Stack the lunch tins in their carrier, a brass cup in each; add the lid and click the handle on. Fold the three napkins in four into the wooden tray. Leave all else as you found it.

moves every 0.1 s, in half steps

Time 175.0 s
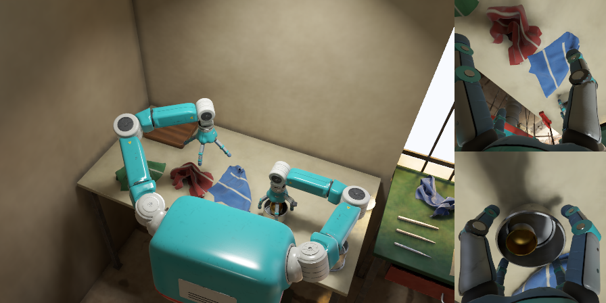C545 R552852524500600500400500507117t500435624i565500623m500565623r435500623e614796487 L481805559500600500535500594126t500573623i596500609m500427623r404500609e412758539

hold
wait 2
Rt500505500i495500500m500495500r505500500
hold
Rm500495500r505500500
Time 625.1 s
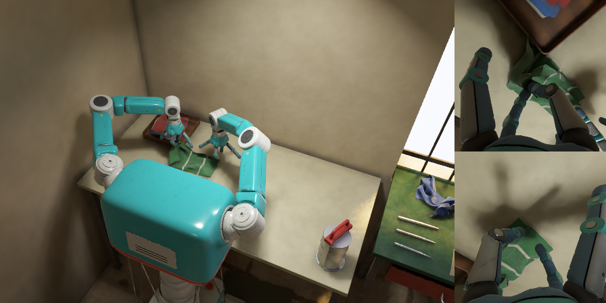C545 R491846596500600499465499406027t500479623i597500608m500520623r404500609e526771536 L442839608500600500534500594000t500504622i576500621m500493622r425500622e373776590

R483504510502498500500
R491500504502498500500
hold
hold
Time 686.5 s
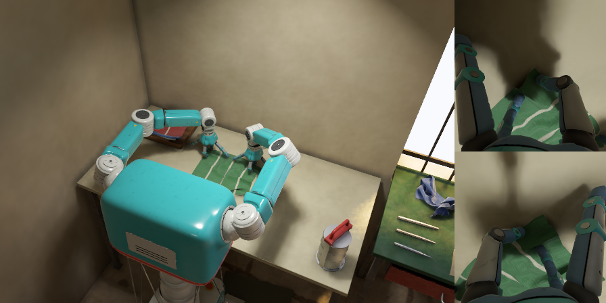C545 R531861591500600501460501408027t500480623i595500610m500521623r404500609e555777529 L480861615500600501541499591029t500521623i595500609m500478623r404500608e412795591

Rt500505500m500496500 L499506498t500495500m500504500
R500506498t500505500m500496500 L499504498t500495500m500504500
Rt500504500m500496500 Lt500496500m500504500
Rt500504500m500496500 Lt500496500m500504500
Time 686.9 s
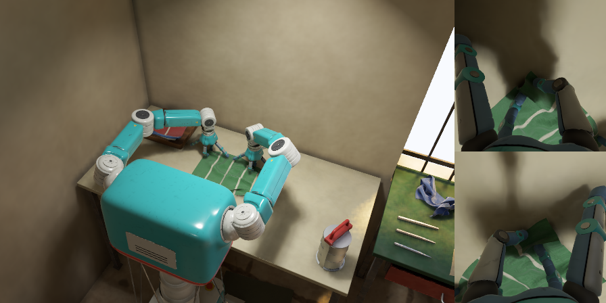C545 R531861591500600501460501408017t500486623i595500610m500517622r404500609e555777529 L480861615500600501541499591019t500515623i595500609m500483623r404500608e412795591

Rt500504501m500496501 L499506498t500496500m500504500
Lt500496501m500504501
Rt500504501m500496501 Lt500497501m500503501
Rt500505500m500495500 Lt500496501m500504501
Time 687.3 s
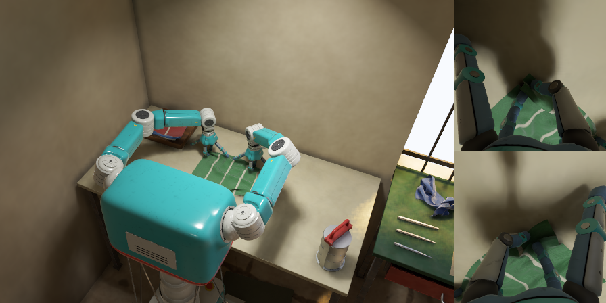C545 R531861591500600501460501408008t500491623i595500610m500513623r404500609e555777529 L480861615500600501541499591010t500510623i595500609m500487623r404500608e412795591

Rt500505500m500495500 Lt500495500m500504500
Rt500505500m500495500 L498506500t500496500m500505500
Rt500505500m500495500 Lt500494497i501500499m500509496
R501506496t500502499i501500499m500498499 L498506500t500486491i498500501m500521488r504500504
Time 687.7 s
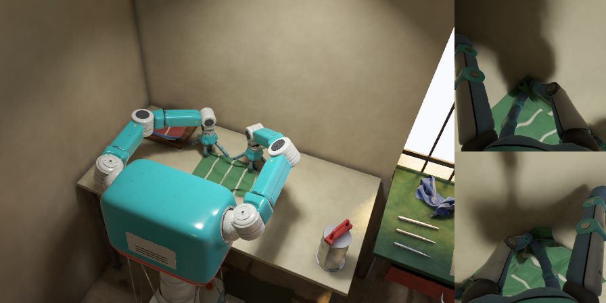C545 R531861591500600501460501408001t500495624i595500610m500510624r404500609e555777529 L479861615500600501541499591006t500507624i595500610m500488623r404500609e412795591

R501506496t500510494i499500500m500485492r501500501 Lt500478485i496500504m500531478r505500504
Rt500519487i497500502m500474482r504500503 Lt500478484i494500505m500531476r505500504
Rt500523483i495500504m500468475r506500505 Lt500481486i495500504m500528478r505500504
Ri496500503 L499504498i495500504r505500504
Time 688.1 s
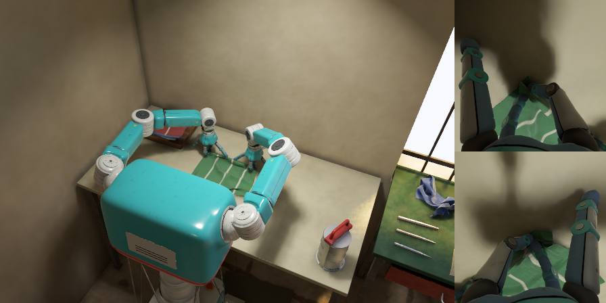C545 R531861591500600501460501408000t500497623i589500615m500509623r408500612e555777529 L479861615500600500541500591000t500504621i589500615m500491622r410500613e412796591

Ri497500502r505500504 Li496500503r506500504
Ri498500501r505500504 L499506498i497500502r506500504
Ri499500500r506500504 Lr506500504
Lr506500503
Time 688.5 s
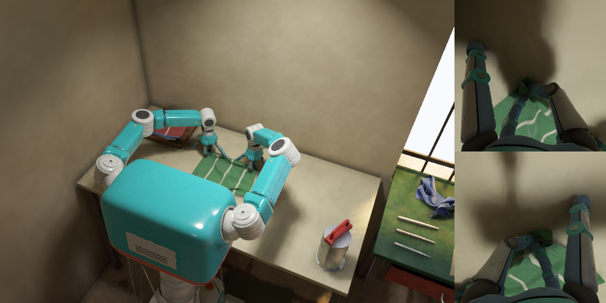C545 R531861591500600501460501408000t500497623i582500619m500509623r414500617e555777529 L479861615500600501541499591000t500504621i585500618m500491622r416500618e412796591

R500506498r503500502 Li499500501r505500503
Ri503500498r504500502 Li498500501
Rr504500502 Li499500501r504500502
Lr502500501
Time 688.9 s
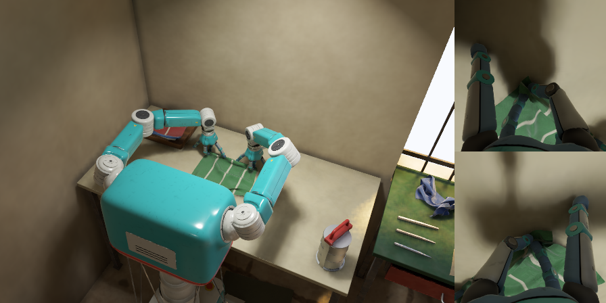C545 R531861591500600501460501408000t500497623i582500620m500509623r419500620e555777529 L479861615500600501541499591000t500504621i582500619m500491622r422500621e412796591

Rr504500502 Li502500498r502500501
Rr504500502 Lr502500501
L499504498
Rr503500501
hold
Rr502500501
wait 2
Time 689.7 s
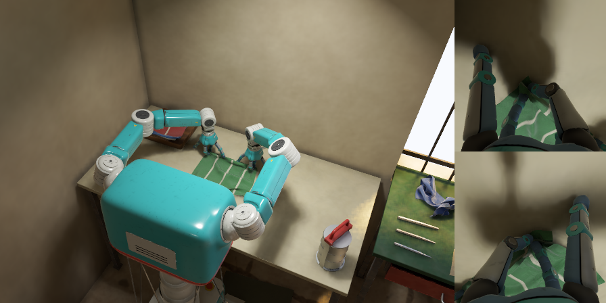C545 R531861591500600501460500408000t500497623i582500619m500509623r424500622e555777529 L479861615500600501541499591000t500504621i580500620m500491622r423500622e412796591

R501494496 L499492498
R501480496 L499478498
R500460498 L500460500
R498446500t500521484 L499448498
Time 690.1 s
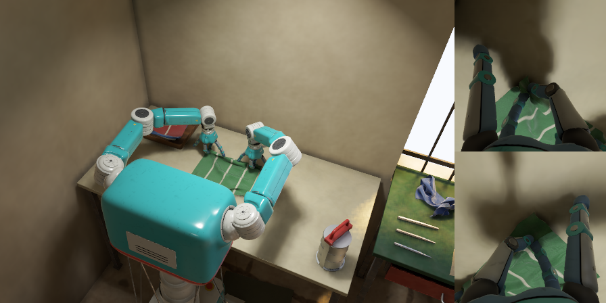C545 R531857590500600500460500408000t500498622i582500619m500507623r425500622e555774528 L479857615500600500541500591000t500504621i580500620m500491622r423500622e412793591

R499438498 L500440498
R500434498498502500500 L500436498498498501500
R503434497 L501434496
R505434495 L501434494500500500500
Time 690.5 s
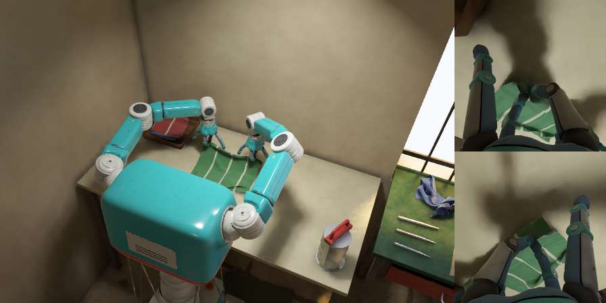C545 R531844590500600499459500409000t500498622i582500619m500507623r425500622e556767526 L480844614499600499540501592000t500504621i580500620m500491622r423500622e411786591

R505434495 L502436492
R503434495 L502436492
R503436495 L504434493
R504436493 L504434493
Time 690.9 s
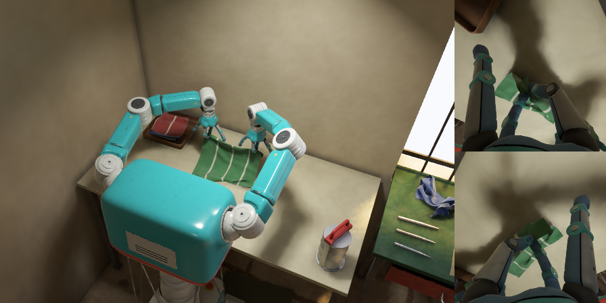C545 R533830589500600499459500409000t500498622i582500619m500507623r425500622e557760523 L480830613500600500540500592000t500504621i580500620m500491622r423500622e412779591

R504434493 L502436492
R503434495 L501434494
R501436494506500499500 L499434494507500497500
R501436494511500496500 L499436494512500494500
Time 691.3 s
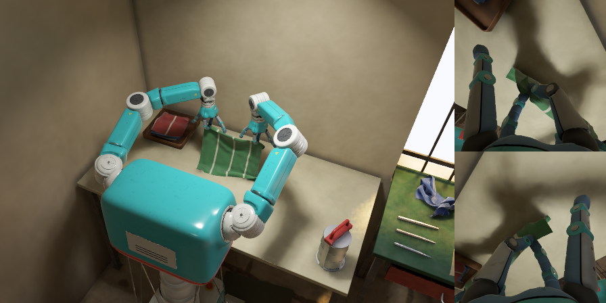C545 R533816589500600501459501409000t500498622i583500619m500507623r425500622e558753520 L481816612500600501540499592000t500504621i580500620m500491622r423500622e412772590

R499434494514500493500 L499434494514500493500
R497434495516500492500e498454473 L497434495516500493500
R497436495516500493500 L497436495516500493500
R497436495516500493500 L497436495516500493500
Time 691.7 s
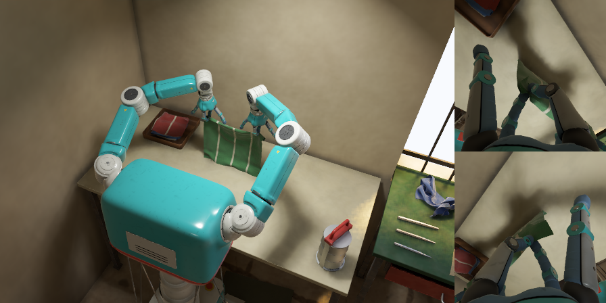C545 R533803588506599513460514410000t500499622i583500619m500507623r425500622e558744514 L480802611506599513540486591000t500504621i580500620m500491622r423500622e409764589

R497442495514500493500 L499442496514500495500
R499448496514500495500 L499450496512500494500
R499460496509500496500 L499460496509500496500
R499472496507500497500 L499472496507500497500
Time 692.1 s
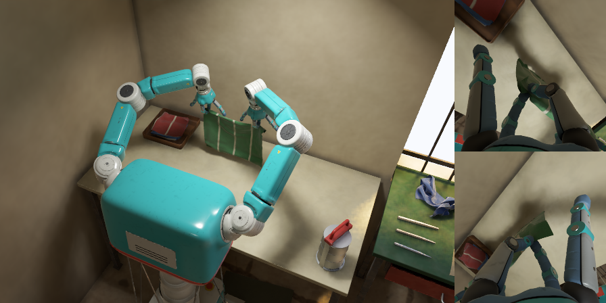C545 R533792588510597522460524411000t500499622i583500619m500507623r425500622e558738509 L480792611510597521539476589000t500504621i580500620m500491622r423500622e407759588

R499486498 L499484498504500499500
hold
hold
hold
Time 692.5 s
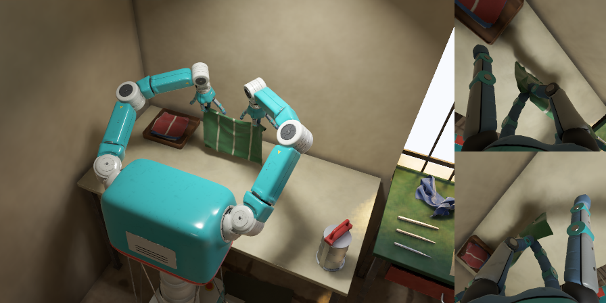C545 R533790588510597523460525412000t500499622i583500619m500507623r425500622e558737509 L480790611510597523539475589000t500504622i580500620m500491622r423500622e406758587

hold
hold
hold
hold
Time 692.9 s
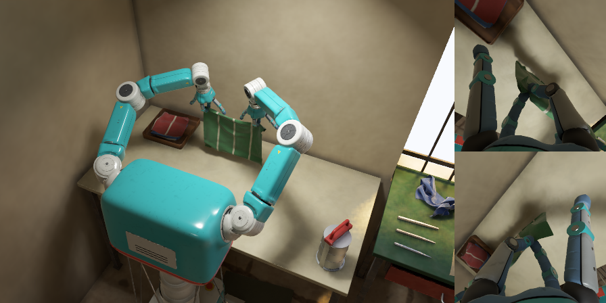C545 R533790588510597523460525412000t500499622i583500619m500507623r425500622e558737509 L480790611510597523539475589000t500504622i580500620m500491622r423500622e406758587

hold
hold
hold
hold
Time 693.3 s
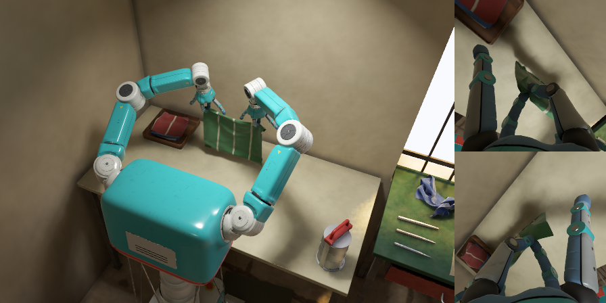C545 R533790588510597523460525412000t500499622i583500619m500507623r425500622e558737509 L480790611510597523539475589000t500504622i580500620m500491622r423500622e406758587

hold
hold
hold
R495496486 L495498486
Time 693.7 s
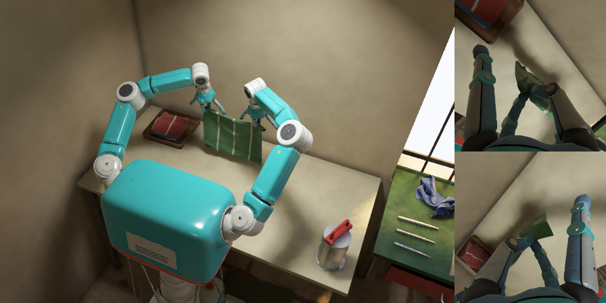C545 R533791587510597523460525412000t500499622i583500619m500507623r425500622e558737509 L480790611510597523539475589000t500504622i580500620m500491622r423500622e406758587

R489498475498500501500 L489498475498500501500
R486498462496500501500 L484498461496500501500
R482500455494500501500 L482500453493500503500
R479500448493500503500 L480500446493500503500
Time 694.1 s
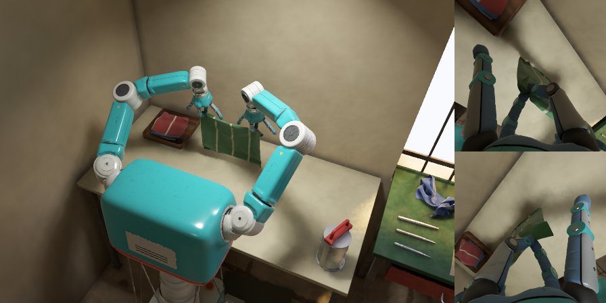C545 R530791579509598520460522411000t500499622i583500619m500507623r425500622e560735505 L477791602508598520539479589000t500504621i581500620m500491622r423500622e403758588

R478500444493500504500 L478500444493500503500
R477498441493500503500 L477500441493500503500
R477500441493500503500e506484473 L477500441493500503500
R476502443493500503500 L477500441493500503500
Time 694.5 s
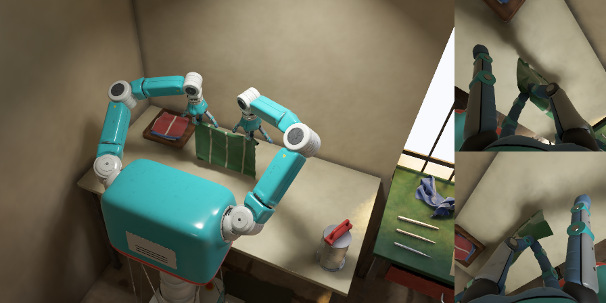C545 R525792566507599515460516410000t500499622i583500619m500507623r425500622e562733499 L472792590507599515540483590000t500504621i581500620m500491622r423500622e399757588

R476500443493500503500 L479500442493500504500
R477500441493500504500 L479500442493500504500
R479502442493500504500 L479502442493500503500
R478504444491500502500 L479504442491500502500
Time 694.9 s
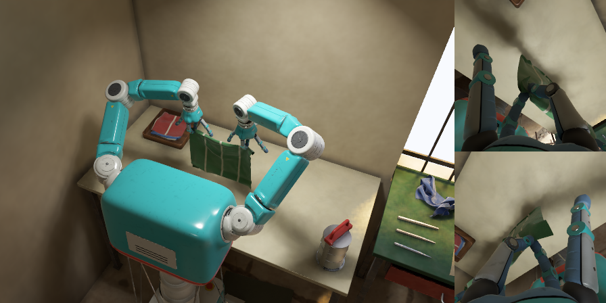C545 R520793554504599510460511409000t500499622i583500619m500507623r425500622e564731494 L467793577504599510540489591000t500504621i581500620m500491622r423500622e397756588

R478508444491500502500 L478508444491500504500
R478510444491500504500 L478510446491500504500
R480510444493500504500 L480510444491500504500
R483508449493500504500e504492484 L483510449491500502500
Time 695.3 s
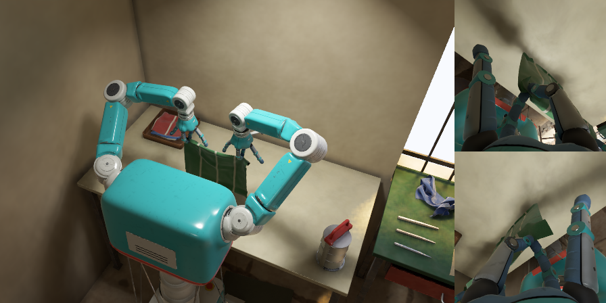C545 R515795542502600504459504409000t500499622i583500619m500507623r425500622e566730491 L462795565502600503540496592000t500504621i581500620m500491622r423500622e395756588

R484508455493500503500 L484508455493500503500
R487506466493500503500 L487504466495500503500
R491504477 L493502476
R496500489 L497500487498500501500
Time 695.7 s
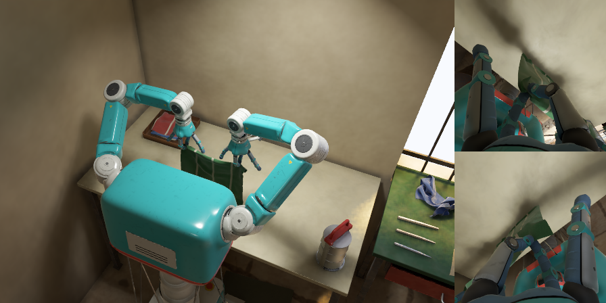C545 R513797536500600500459500409000t500499622i583500619m500507623r425500622e566729489 L460797559500600501540499592000t500504621i581500620m500491622r423500622e395756588

hold
L498498500
hold
hold
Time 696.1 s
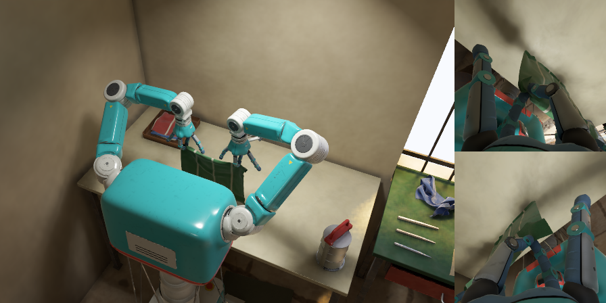C545 R513797536500600500459500409000t500499622i583500619m500507623r425500622e566729488 L460797559500600500540500592000t500504621i581500620m500491622r423500622e395756588

hold
hold
hold
hold
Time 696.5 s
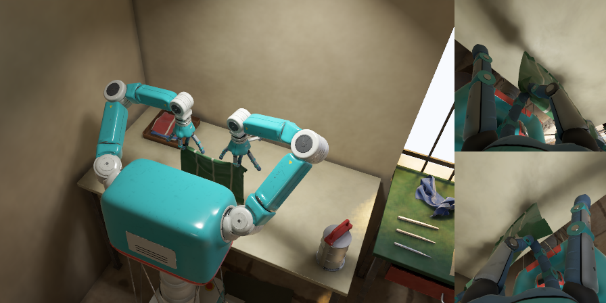C545 R513797536500600500459500409000t500499622i583500619m500507623r425500622e566729488 L460797559500600500540500592000t500504621i581500620m500491622r423500622e395756588

hold
hold
hold
hold
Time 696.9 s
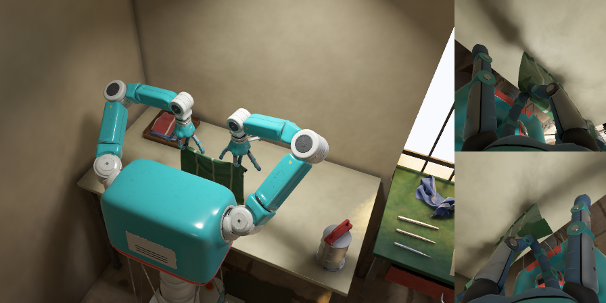C545 R513797536500600500459500409000t500499622i583500619m500507623r425500622e566729488 L460797559500600500540500592000t500504621i581500620m500491622r423500622e395756588

hold
hold
hold
R501504502 L501504502
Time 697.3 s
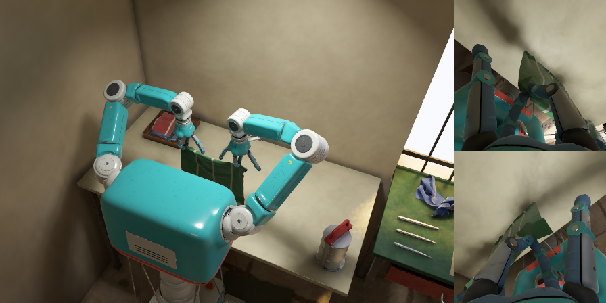C545 R513797536500600500459500409000t500499622i583500619m500507623r425500622e566729488 L460797559500600500540500592000t500504621i581500620m500491622r423500622e395756588

R504512509 L504512509
R507520516 L507520516
R508524518 L510524521500502498500
R509526523 L511526523
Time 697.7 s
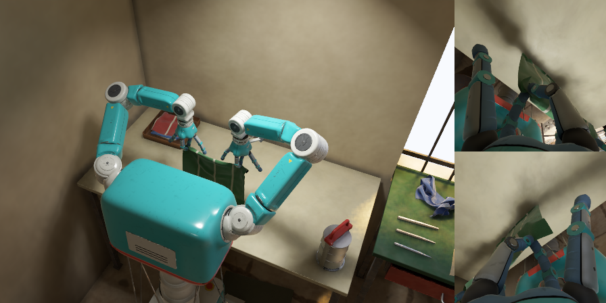C545 R514802539500600500459500409000t500499622i583500619m500507623r425500622e567731491 L462802563500600500541500591000t500504621i581500620m500491622r423500622e396759589

R511528525500498500500 L511526525502500499500
R512528527502498500500 L512526527
R512526529504500499500 L512526527502500499500
R514524530 L512526529504500499500
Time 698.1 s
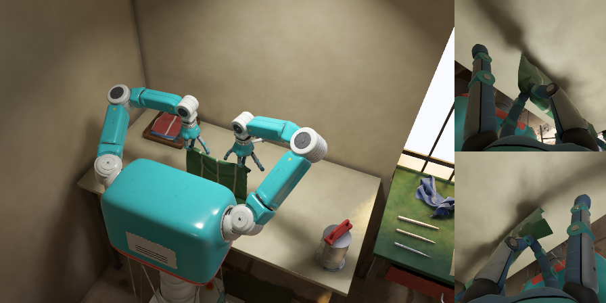C545 R517809546501600501460502408000t500499622i583500619m500507623r425500622e567734496 L465809569501600502541498591000t500504621i581500620m500491622r423500622e396764590

R512526529502500499500 L514524530504500499500
R512526529504500499500 L514524530504500499500
R514524528504500499500 L512526529505500497500
R514522528504500499500 L512524529
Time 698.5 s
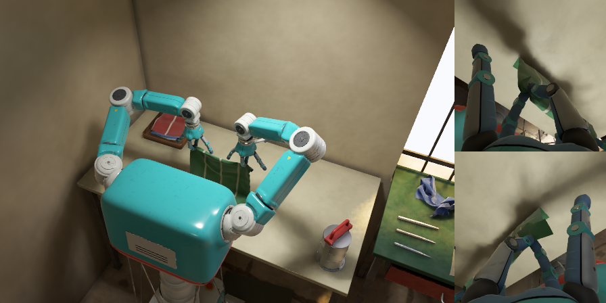C545 R520815553501600504460504408000t500499622i583500619m500507623r425500622e567738500 L468815576502600505541495591000t500504621i581500620m500491622r423500622e397767591

R512524529505500497500 L514524528502500499500
R512526529e492510519 L514526530504500499500
R512526529502500499500 L512526527504500499500
R512526527504500499500 L512524527505500497500
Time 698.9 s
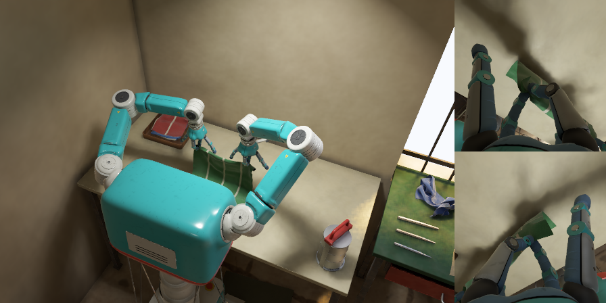C545 R523820559503600506460506409000t500499622i583500619m500507623r425500622e566741504 L470820582503600506541493591000t500504621i582500620m500491622r423500622e398771592

R512526527504500499500 L512526527505500497500
R512526527505500497500 L512528527505500497500
R512526527505500497500 L512528527
R512526527504500499500 L512526527504500499500
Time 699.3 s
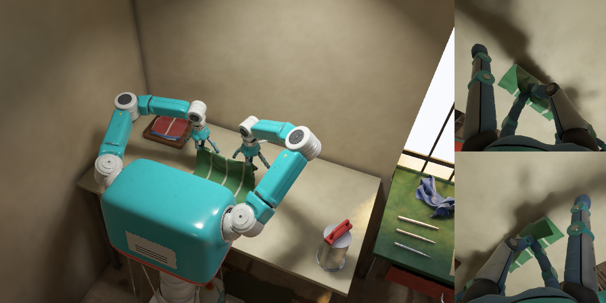C545 R526827566504599509460510409000t500499622i583500619m500507623r425500622e566745508 L474827589505599509541489591000t500504621i582500620m500491622r423500622e399775592

R513528526504500499500 L512526527505500497500
R510526527507500497500 L512526527505500497500
R510526527 L510526527504500499500
R512528527504500499500 L513526526504500499500
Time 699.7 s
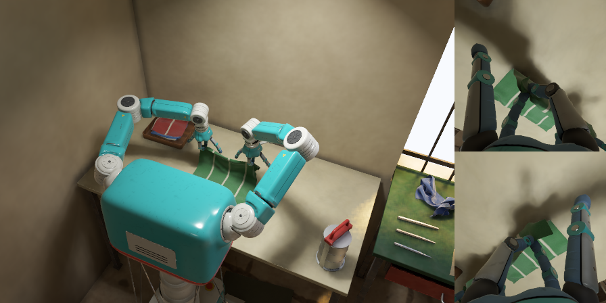C545 R529834572505599512460514409000t500499622i583500619m500507623r425500622e565749512 L477834596506599513541486590000t500504621i582500620m500491622r423500622e401779593

R514528528504500499500 L513528526505500497500
R512526527505500497500 L512528527505500497500
R510524527505500497500 L512526527505500497500
R512524529505500497500 L512524529505500497500
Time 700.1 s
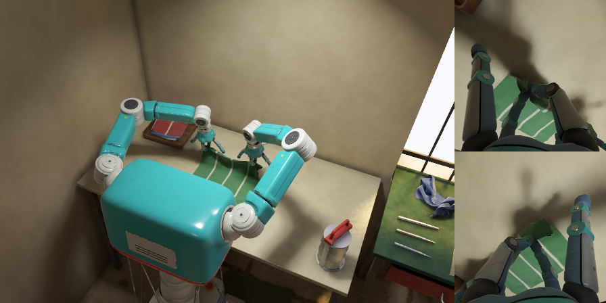C545 R532840579507599516460517410000t500499622i583500619m500507623r425500622e564754516 L480840602508598516540482590000t500504621i582500619m500491622r423500622e403783593

R514524530505500497500 L512524529504500499500
R514522530504500499500 L514522530504498499500
R514522530504500499500 L516520530505500497500
R514522530505500497500 L513522532505500497500
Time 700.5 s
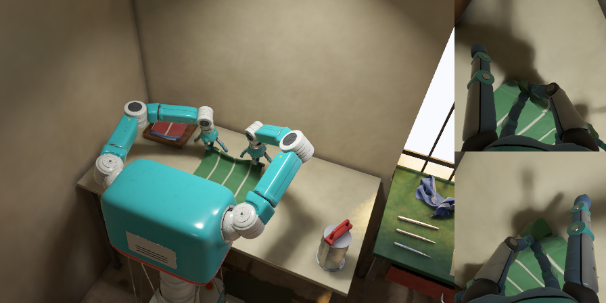C545 R535846586508598519461520410000t500499622i583500619m500507623r425500622e563759519 L483846609509598519540479589000t500504621i582500619m500491622r423500622e406786593

R512522529505500497500 L512524529504500499500
R510520527504500499500 L512520527504500499500
R511516523504500499500 L511516523505500497500
R508510518 L508510516
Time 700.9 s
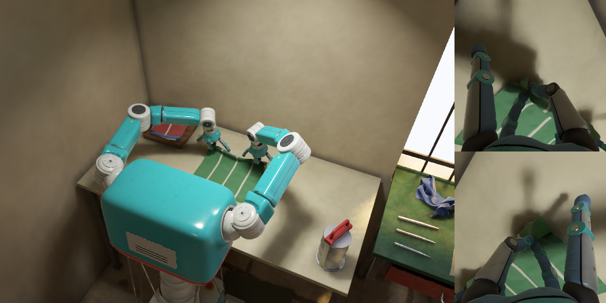C545 R538851592510597521461523411000t500499622i583500619m500507623r425500622e561765522 L485851615510597522540476589000t500504621i582500619m500491622r423500622e409789592

R506506512502500499500 L504506511
R501502504
L500498500
hold
hold
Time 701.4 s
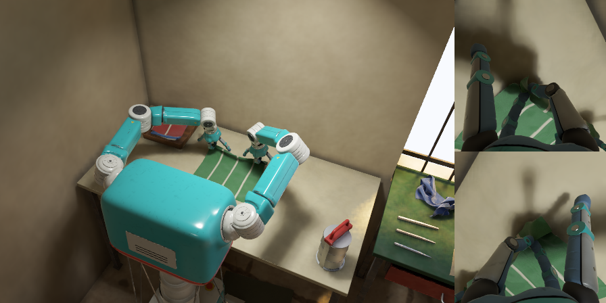C545 R538852593510597522461524411000t500499622i583500619m500507623r425500622e561766523 L486851617510597522540476589000t500504622i583500619m500491622r423500622e410790592

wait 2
R501498502 L501498502
R504500509 L504500509
R507502516 L505502514
R510502519 L506504518
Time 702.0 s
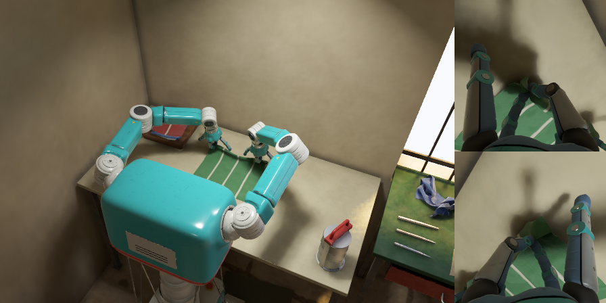C545 R539852595510597522461524411000t500499622i583500619m500507623r425500622e560768524 L487852619510597522540476589000t500504622i583500619m500491622r423500622e411791591

R511502521 L508504520502498500500
R510502521 L508504520
R507500516 L507500516
R504500509 L504498509
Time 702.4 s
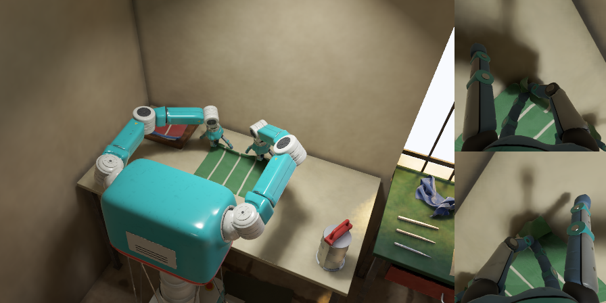C545 R541853600510597522461524411000t500499622i583500619m500507623r425500622e559771526 L488853623510597522539476589000t500504622i583500619m500491622r423500622e415792591

R501498504 L501498502
L500498500
hold
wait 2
Rt500515488i504500498m500475480r497500498 Lt500486490i504500497m500523483r498500499
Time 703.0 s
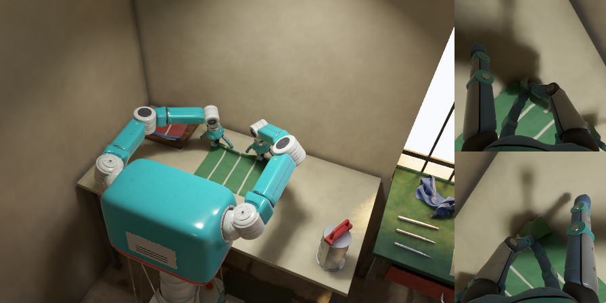C545 R541853601510597522461524411000t500499622i583500619m500507623r425500622e558772526 L489853624510597523539475589000t500504622i583500619m500491622r423500622e415792590

Rt500497497i507500495m500494493r489500494 L500496500500500502500t500502497m500506494r490500494
Rt500482500i511500492m500515499r484500490 Lt500520501i509500494m500485500r486500491
Rt500475502m500522501r485500491 Lt500525502i514500489m500478502r487500491
Rt500474502i506500495m500524502r489500492 Lt500523503m500476504r488500491
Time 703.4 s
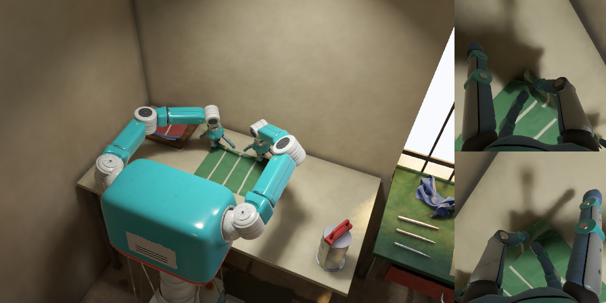C545 R541853601510597522461524411019t500484622i592500612m500516622r411500614e558772526 L489853624509597522539476589023t500520622i588500615m500483621r412500615e416792590

Rt500485501i504500496m500514501r493500494 Lt500511501m500487502
Rt500495500 Lt500503500i503500497
Ri502500498m500501500r497500497 Li501500499
Li501500499r499500499
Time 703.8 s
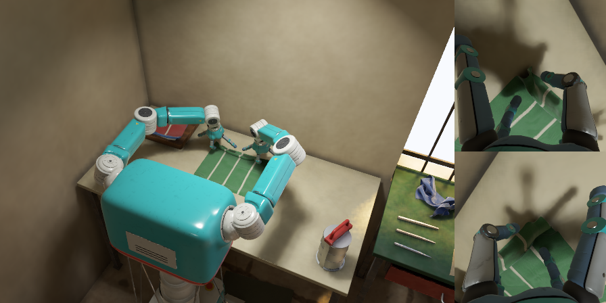C545 R541853601510597522461524411046t500470623i595500609m500530623r407500612e558772526 L489853624509597522539476589047t500530623i594500610m500470623r405500609e416792590

R500496500 Li503500497
R502496500 L500496500i503500497
L500496502
R500496502 L501496502
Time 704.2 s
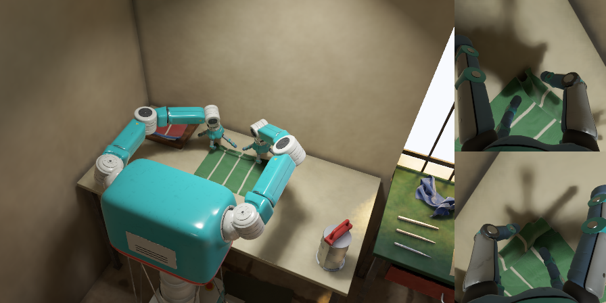C545 R542853601510597522461524411046t500470623i596500608m500530623r407500612e558772526 L489853624509597522539476589047t500530623i595500610m500470623r404500608e416792590

R501496502
L500496500
R500496500501500502500 L500496500
R500496502 L501496502
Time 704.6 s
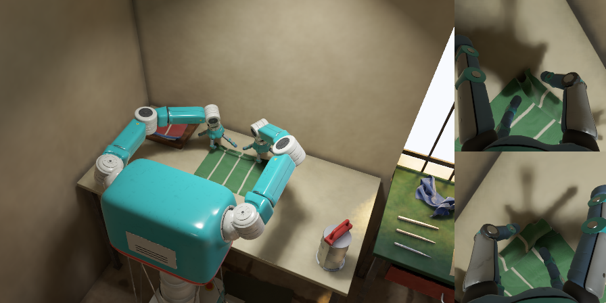C545 R542853601510597522461524411046t500470623i596500608m500530623r407500612e558772526 L489853625509597522539476589047t500530623i595500610m500470623r404500608e416792590

R500496502500500500500
R500496500 L500496500
R500496500 L500496500
hold
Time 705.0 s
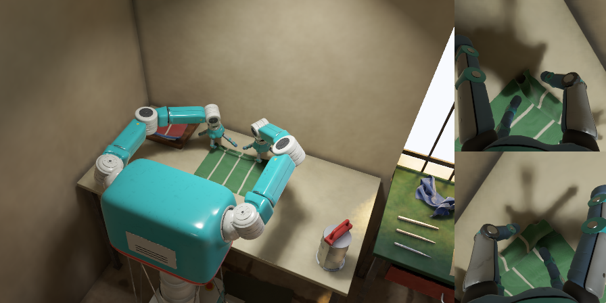C545 R542853602509597522461524411046t500470623i596500608m500530623r407500612e558772526 L489853625509597522539476589047t500530623i595500610m500470623r404500608e417792590

R500496500
L500496500
hold
hold
L499494498
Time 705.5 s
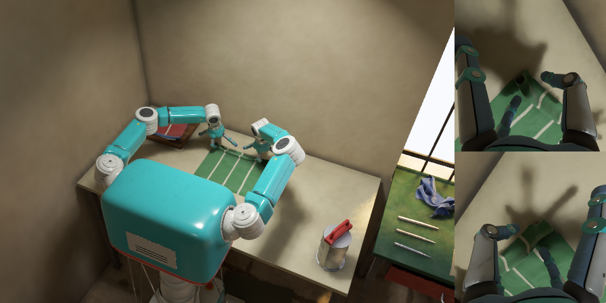C545 R542853602509597522461524411046t500470623i596500608m500530623r407500612e558773526 L490853625509597522539476589047t500530623i595500610m500470623r404500608e417792590

R499486496 L497486497498502500500
R499474494498500501500 L495474495496502501500
R498458491493500503500 L494458492493500503500
R497448485491500502500 L490448489493500503500
